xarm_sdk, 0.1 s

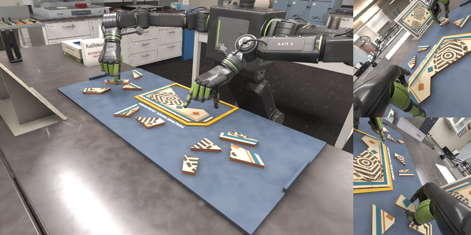R 572 -148 69, 1 1 -100, 60 80 1, 11, tips 15 29 124, 15 65 125, 6 45 62, -10 42 56, -22 41 51. L 443 186 56, 18 -1 -98, -93 31 -17, 70, tips 15 10 124, 16 -104 124, 6 -45 84, -10 -40 66, -21 -39 60. Base. Camera 951 663 399, -56 -66 -49, -77 63 2
right.set_servo_cartesian([572.1, -147.9, 68.9, 179.6, 0.1, 142.9])
right.set_gripper_position(99)
right.move_thumb(15.1, 28.5, 124.3)
right.move_index(15.5, 64.7, 125.5)
right.move_middle(6.3, 44.7, 62.4)
right.move_ring(-10.4, 42.0, 56.3)
right.move_little(-21.9, 41.5, 51.3)
left.set_servo_cartesian([442.6, 186.1, 55.8, -170.1, 2.6, -108.1])
left.set_gripper_position(620)
left.move_thumb(15.2, 10.4, 123.6)
left.move_index(16.2, -104.2, 124.3)
left.move_middle(5.9, -45.2, 84.3)
left.move_ring(-9.5, -40.0, 65.6)
left.move_little(-21.5, -39.1, 59.7)
base.move(0.0, 0.0, 0.0)

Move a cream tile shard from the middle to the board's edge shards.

right.set_servo_cartesian([572.1, -147.9, 69.1, 179.5, 0.1, 142.9])
right.set_gripper_position(0)
right.move_thumb(16.1, 40.9, 121.3)
right.move_index(17.0, 52.4, 122.3)
right.move_middle(6.3, 44.7, 62.3)
right.move_ring(-10.6, 42.3, 56.2)
right.move_little(-21.2, 40.6, 51.9)
left.set_servo_cartesian([442.5, 186.1, 55.9, -170.1, 2.6, -108.1])
left.set_gripper_position(626)
left.move_thumb(15.3, 12.3, 123.1)
left.move_index(16.1, -105.2, 124.0)
left.move_middle(5.9, -43.4, 76.9)
left.move_ring(-9.6, -39.9, 65.5)
left.move_little(-21.3, -39.2, 59.7)
base.move(0.1, 0.0, 0.0)
